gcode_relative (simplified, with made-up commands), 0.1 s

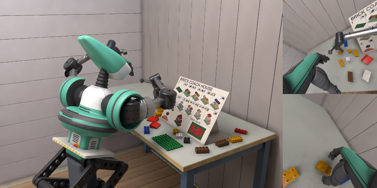R 700 94 811, 1 0 -100, 93 37 1, 63, tips 15 8 124, 24 86 125, 7 86 125, -10 40 66, -22 39 60. L 450 153 1036, -1 0 -100, -100 0 1, 96, tips 15 12 123, 21 -106 124, 4 -106 125, -13 -107 122, -28 -104 102. Base. Camera -703 -1049 1426, 70 65 -30, 68 -74 -1

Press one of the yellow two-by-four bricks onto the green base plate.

T1 G91 G1 X-0.1 Y-0.1 Z-7.0 A0.0 B0.0 C0.0 S41.0
T1 M100 (thumb) 0.0 2.9 0.0
T1 M100 (index) 0.0 -3.2 0.0
T1 M100 (middle) 0.0 -3.5 0.0
